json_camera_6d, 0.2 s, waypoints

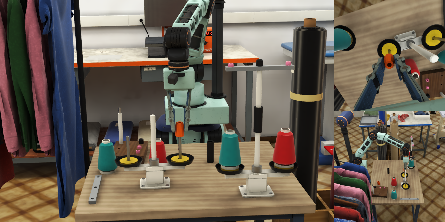R 41 43 1567, 2 97 26, -100 3 -1, 26. Base. Camera 656, -2 -97 -26
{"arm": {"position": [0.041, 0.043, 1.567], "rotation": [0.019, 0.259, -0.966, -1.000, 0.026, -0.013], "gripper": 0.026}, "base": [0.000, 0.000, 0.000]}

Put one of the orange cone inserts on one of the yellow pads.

{"arm": {"position": [0.042, 0.061, 1.572], "rotation": [0.019, 0.258, -0.966, -1.000, 0.025, -0.013], "gripper": 0.018}, "base": [0.000, 0.000, 0.000]}
